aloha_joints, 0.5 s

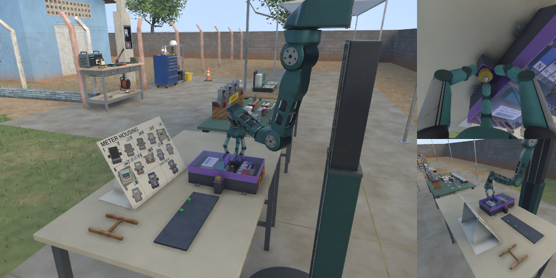R joints 29 5 108 -28 -93 -129, 361 -199 76, -1 11 -99, -6 99 11, 39, tips 0 -29 153, 23 13 152, -24 14 152. Torso joints 795. Base. Camera 7 1110 646, 34 -88 -34, -93 -36 0
[0.508, 0.085, 1.889, -0.485, -1.623, -2.252, 0.26, 0.000, -0.029, 0.153, 0.023, 0.013, 0.152, -0.024, 0.014, 0.152, 0.795, 0.000, 0.000, 0.000]

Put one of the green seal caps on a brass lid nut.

[0.522, 0.101, 1.925, -0.472, -1.672, -2.286, 0.26, 0.000, -0.027, 0.153, 0.024, 0.014, 0.153, -0.024, 0.014, 0.153, 0.795, 0.000, 0.000, 0.000]
